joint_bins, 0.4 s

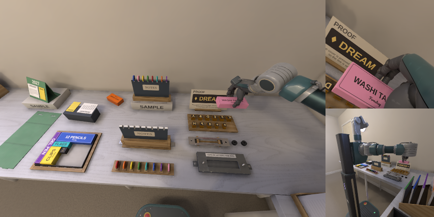R joints 89 72 -87 105 67 -62 39, 569 -313 184, 0 -1 -100, 100 0 0, 47, tips 15 15 124, 24 77 125, 6 77 125, -10 43 56, -22 42 51. Torso joints 634. Base. Camera 131 -1 594, 67 4 -74, 6 -100 0

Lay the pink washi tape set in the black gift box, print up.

129 125 133 159 117 108 160 85 128 128 128 128 128 128 128 128 128 128 128 128 128 128 128 128 128 128 128
